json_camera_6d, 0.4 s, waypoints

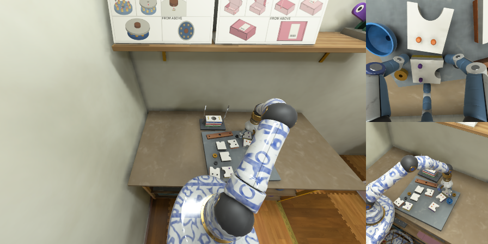R 466 97 891, 5 66 75, -74 -47 47, 79, tips 0 -48 147, 41 24 147, -41 24 147. Base. Camera 776, 0 -66 -75
{"arm": {"position": [0.466, 0.097, 0.891], "rotation": [-0.666, 0.578, -0.472, -0.745, -0.473, 0.470], "gripper": 0.079, "thumb": [0.000, -0.048, 0.147], "index": [0.041, 0.024, 0.147], "middle": [-0.041, 0.024, 0.147]}, "base": [0.000, 0.000, 0.000]}

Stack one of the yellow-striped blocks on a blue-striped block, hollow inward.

{"arm": {"position": [0.466, 0.098, 0.893], "rotation": [-0.666, 0.578, -0.471, -0.744, -0.474, 0.470], "gripper": 0.068, "thumb": [0.000, -0.040, 0.147], "index": [0.034, 0.020, 0.147], "middle": [-0.034, 0.020, 0.147]}, "base": [0.000, 0.000, 0.000]}
